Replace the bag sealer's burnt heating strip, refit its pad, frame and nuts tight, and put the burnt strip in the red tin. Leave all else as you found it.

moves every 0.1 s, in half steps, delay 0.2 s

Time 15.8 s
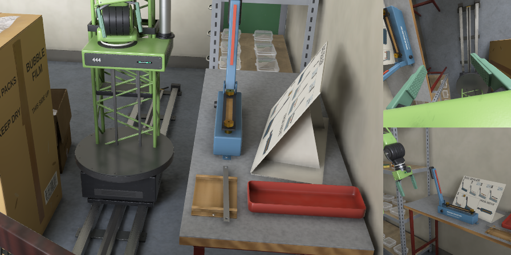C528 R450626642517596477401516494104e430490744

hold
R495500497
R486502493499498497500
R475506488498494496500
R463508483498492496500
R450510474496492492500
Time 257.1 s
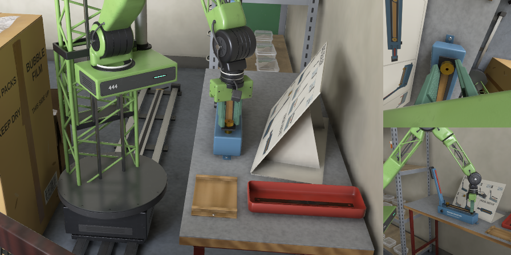C528 R532673575500600500406500465032e490522637

R500500500
hold
R500500500500504500500
R500500500500530500500
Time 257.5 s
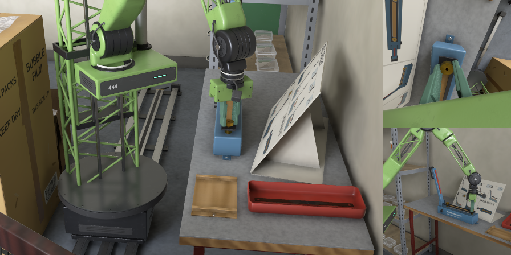C528 R532673575500600500406500465025e490522637

R500500500500562500500
R500500500500578500500
R500500500499580502500
R500500500499578502500
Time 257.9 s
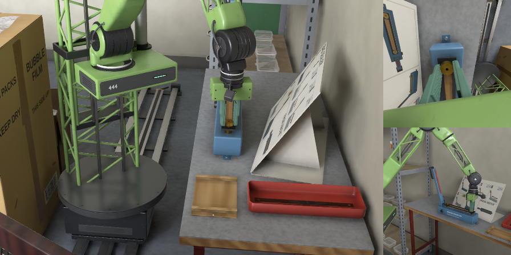C528 R532673575500600500400500495025e490522637

R500500500499580502500
R500500500499580502500
R500500500500580500500
R500500500500580500500
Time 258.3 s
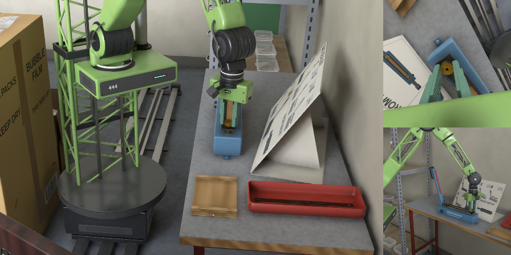C528 R532673575500600500420500559025e490521637

R499500502500580500500
R499500502500580500500
R499500502502580501500
R499500502502580501500
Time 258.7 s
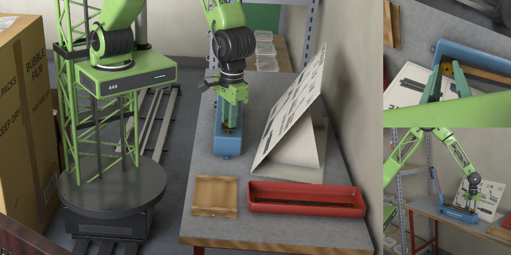C528 R532673575500600500468500595025e490521637

R499500502502578501500
R499500502502580501500
R499500502502580501500
R499500502502580501500
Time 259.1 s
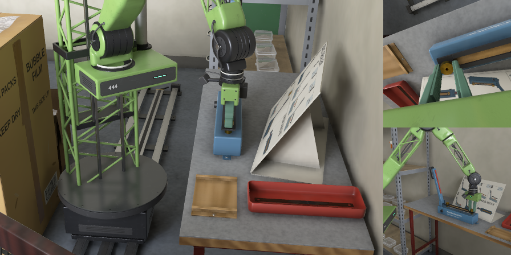C528 R532673575500600500527500596025e490521637

R499500502502580501500
R499500502502580501500
R499500502502580501500
R499500502502580501500
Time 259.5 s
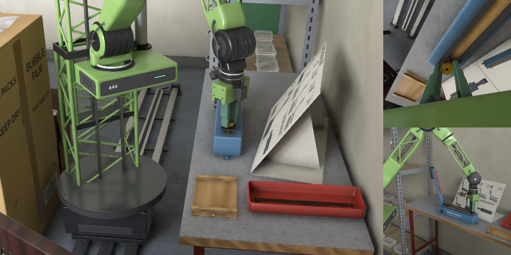C528 R532673575500600500572500569025e490521637

R499500502502580501500
R499500502502580501500
R499500502502580501500
R499500502502580501500
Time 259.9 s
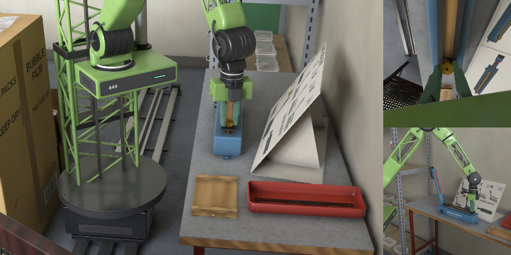C528 R532673575500600500599500515025e490521637

R499500502502580501500
R499500502500580500500
R499500502500580500500
R499500502502580501500
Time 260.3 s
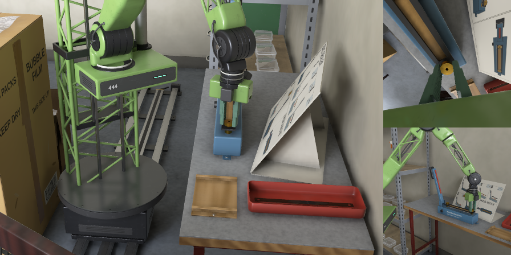C528 R532673575500600500590500456025e490521637

R499500502502580501500
R499500502500580500500
R499500502500578500500
R499500502502578501500
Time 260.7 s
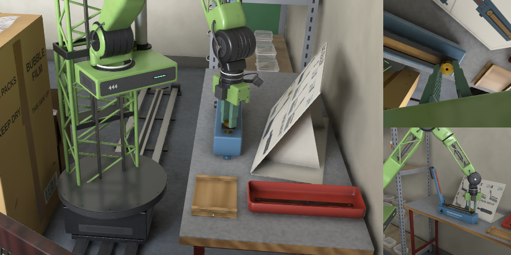C528 R532673575500600500549500413025e490521637

R500500500500580500500
R500500500500580500500
R500500500500568500500
R500500500500554500511
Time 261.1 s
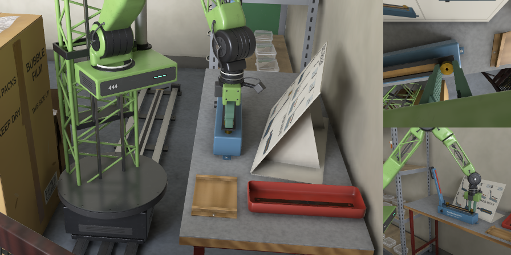C528 R532673575500600500483500401025e490521637

R500500500500532500500
R500500500500512500500
hold
hold
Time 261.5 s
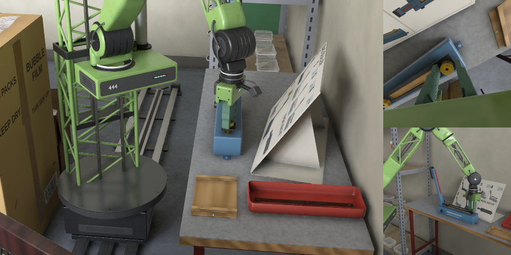C528 R532673575500600500458500409036e490521637

hold
R500500500500466500500
R500500500500432500500
R500500500500420500500
R500500500500420500500
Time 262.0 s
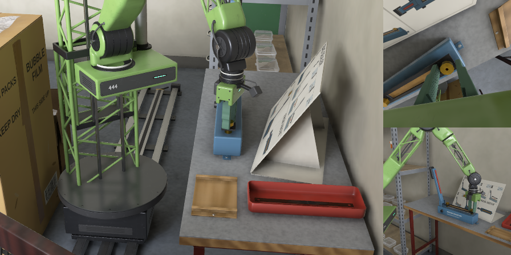C528 R532673575500600500468500405036e490521637

R500500500500420500500
R500500500500420500500
R500500500500420500500
R500500500500420500500
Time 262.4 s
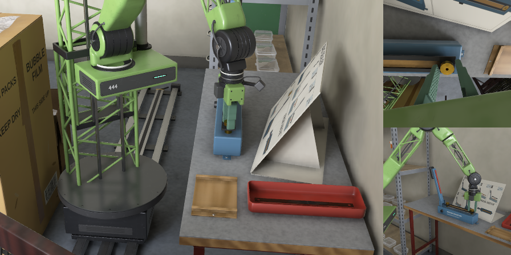C528 R532673575500600500535500406036e490521637

R500500500500422500500
R500500500502422501500
R500500500502420501500
R500500500500420500500
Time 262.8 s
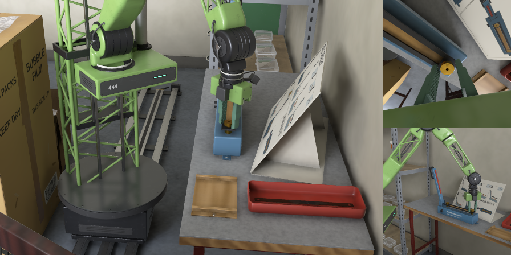C528 R532673575500600499577500436036e490521637

R499500502501420498500
R500500500501420498500
R501500498500420500500
R502500501500420500500
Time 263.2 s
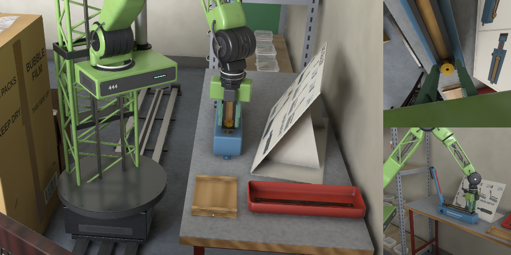C528 R532673575500600500600500500036e490522637

R500500500500420500500
R500500500500422500500
R500500500500422500500
R500500500500420500500
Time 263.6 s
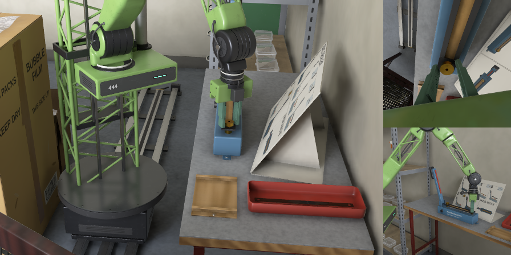C528 R532673575500600500586500550036e490522637

R500500500500420500500
R500500500500420500500
R500500500500420500500
R500500500501420498500
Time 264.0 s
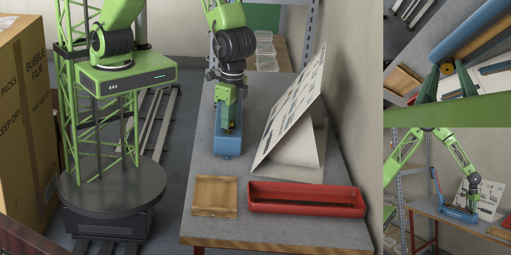C528 R532673575500600500543500591036e490522637

R500500500501420498500
R500500500500422500500
R500500500500422500500
R500500500500420500500
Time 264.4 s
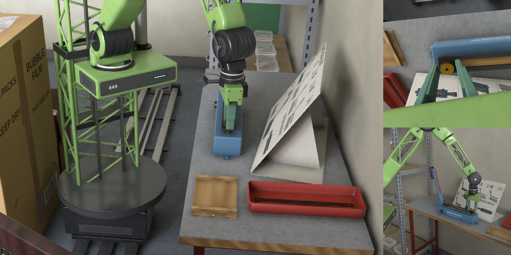C528 R532673575500600500483500599036e490522637

R500500500500420500500
R500500500500420500500
R500500500500420500500
R500500500500420500500
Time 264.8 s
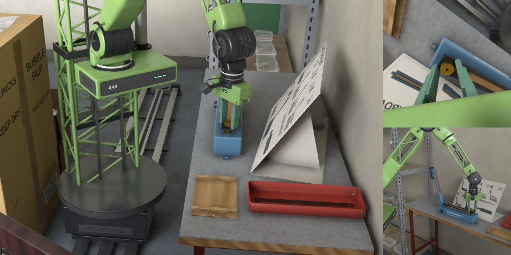C528 R532673575500600500430500572036e490522637

R500500500500420500500
R500500500501422498500
R500500500501422498500
R500500500500432500500
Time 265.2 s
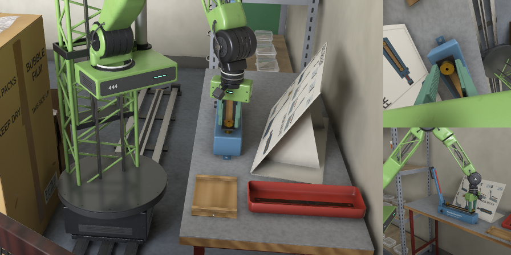C528 R532673575500600500402500519036e490522637

R499500502500448500500
R500500500500472500500
hold
hold
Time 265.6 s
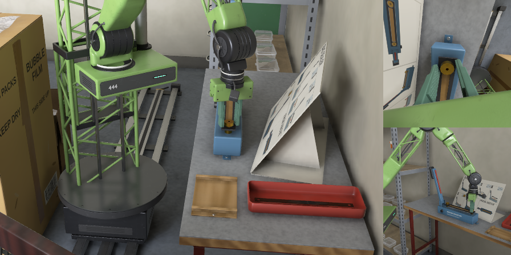C528 R532673575500600500405500469036e490522637

R499500502500500500479
hold
R500500500
hold
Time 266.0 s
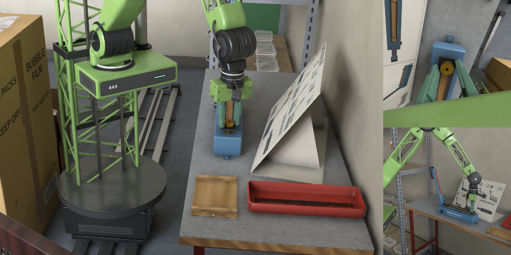C528 R532673575500600500406500465033e490522637

hold
hold
R500500500498504499500
R500500500498530499500
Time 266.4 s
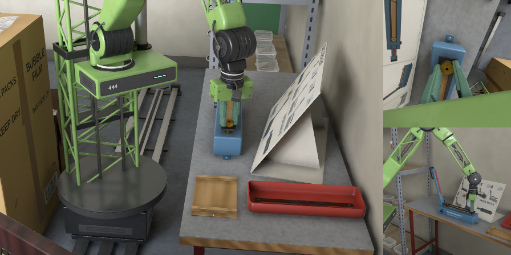C528 R532673575500600500406500465025e490522637

R500500500500562500500
R500500500500578500500
R500500500500580500500
R500500500500578500500
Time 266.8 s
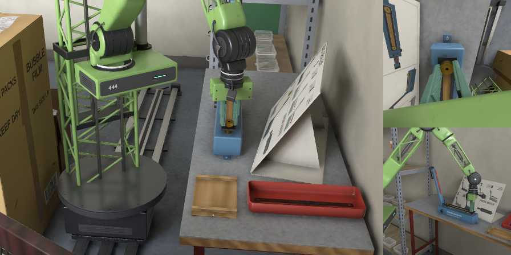C528 R532673575500600500401500488025e490521637

R500500500500578500500
R498500499500580500500
R498500499500580500500
R498500499500580500500
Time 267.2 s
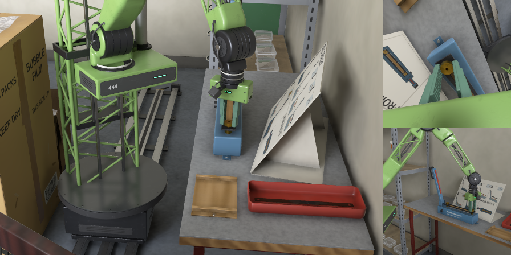C528 R532673575500600500411500546025e490521637

R498500499500580500500
R497500501500580500500
R497500501500580500500
R497500501500580500500
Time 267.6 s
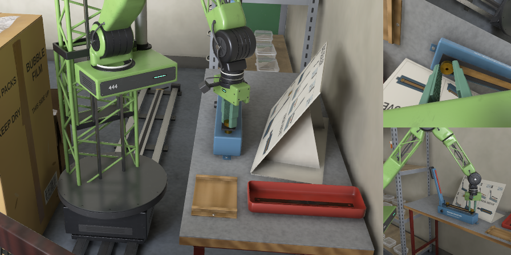C528 R532673575500600500454500589025e490522637

R497500501500580500500
R497500501502580501500
R497500501502580501500
R497500501502580501500
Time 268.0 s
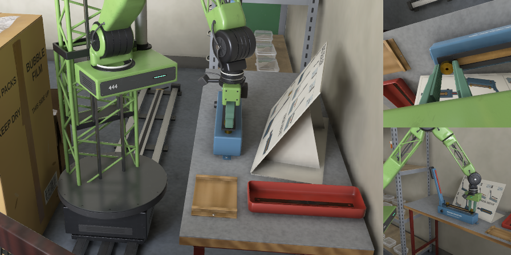C528 R532673575501600500513500599025e490521637

R499500502502580501500
R499500502502578501500
R499500502502578501500
R498500503502580501500
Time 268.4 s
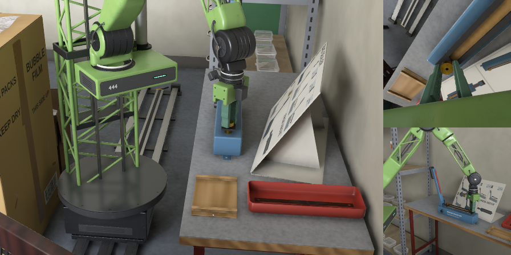C528 R532673575501600500567500574025e490522637

R499500502502580501500
R499500502502580501500
R499500502502580501500
R499500502502580501500
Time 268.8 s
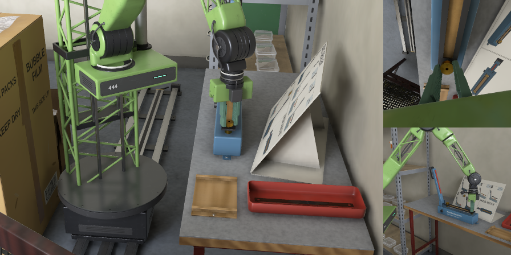C528 R532673575500600500597500523025e490522637

R499500502502580501500
R501500503500580500500
R501500503500580500500
R501500503502580501500
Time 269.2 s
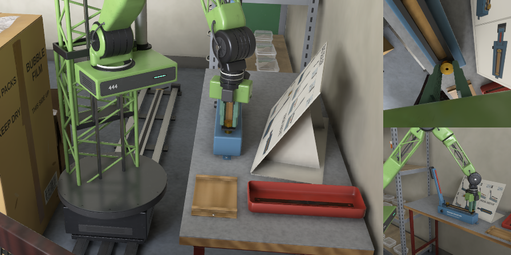C528 R532673575500600500593500463025e490522637

R501500503502580501500
R501500503500580500500
R501500503500578500500
R502500501502578501500
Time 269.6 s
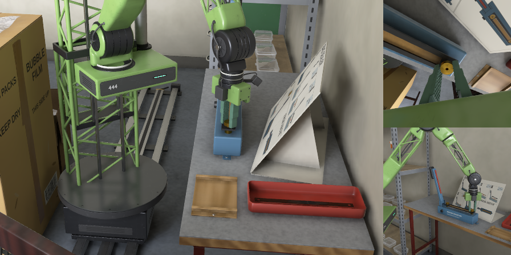C528 R532673575500600500555500417025e490522637

R502500501502580501500
R502500501500580500500
R502500501500568500500
R502500501500554500511
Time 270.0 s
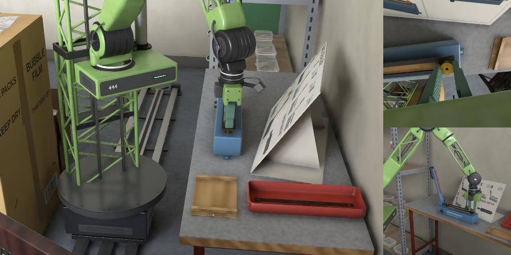C528 R532673575500600500491500400025e490522637

R502500501500532500500
hold
hold
R500500500500500500500
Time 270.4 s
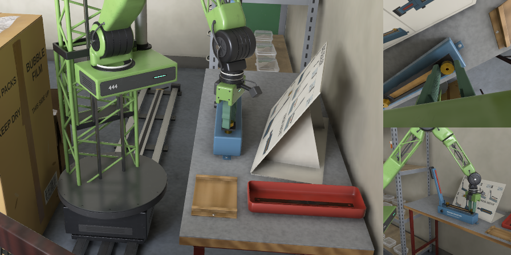C528 R532673576500600500459500409036e490522637

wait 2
R500500500500466500500
R500500500500432500500
R500500500500420500500
R500500500500420500500
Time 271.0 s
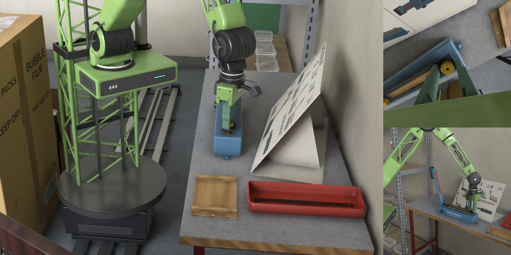C528 R532673576500600500468500405036e490522637

R500500500500420500500
R500500500500420500500
R500500500500422500500
R500500500500422500500
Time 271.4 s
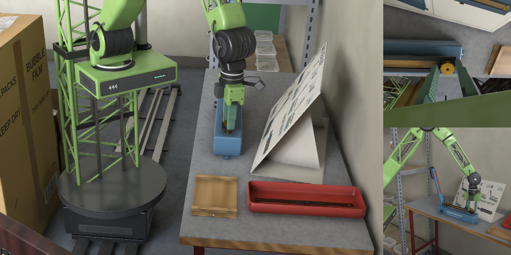C528 R532673576500600500528500404036e490521637

R500500500500420500500
R500500500500420500500
R500500500502420501500
R500500500502420501500
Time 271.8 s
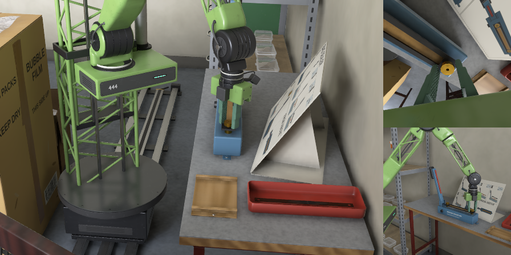C528 R532673576500600499577500436036e490521637

R500500500501420498500
R498500499501420498500
R498500499500420500500
R500502500500420500500
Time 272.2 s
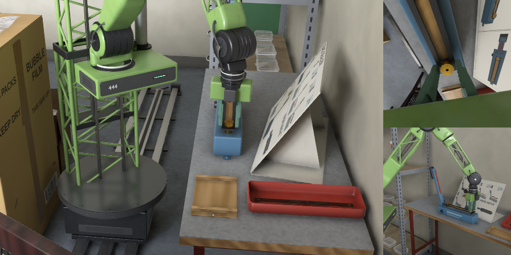C528 R532673576500600500600500492036e490522637

R502500501500422500500
R501500498500422500500
R500500500500420500500
R500500500500420500500
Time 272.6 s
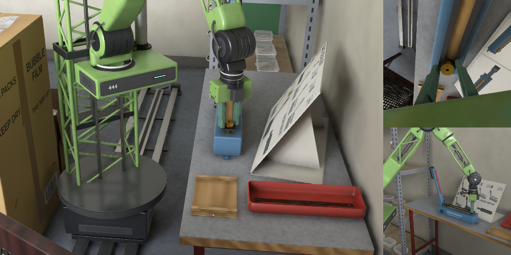C528 R532673575500600500587500550036e490522637

R500500500500420500500
R500500500500420500500
R500500500500420500500
R500500500500420500500
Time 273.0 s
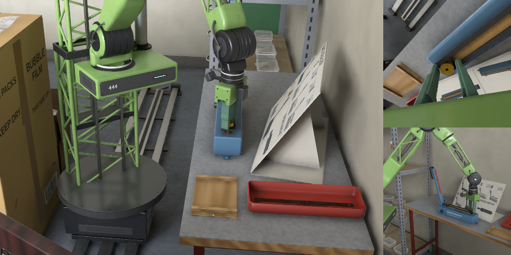C528 R532673575500600500535500594036e490522637

R500500500501422498500
R500500500501422498500
R500500500500420500500
R500500500500420500500
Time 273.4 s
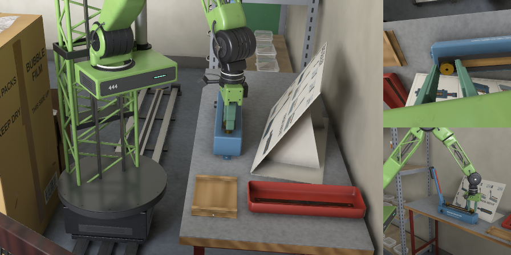C528 R532673575500600500483500599036e490522637

R500500500500420500500
R500500500500420500500
R500500500500420500500
R500500500500420500500
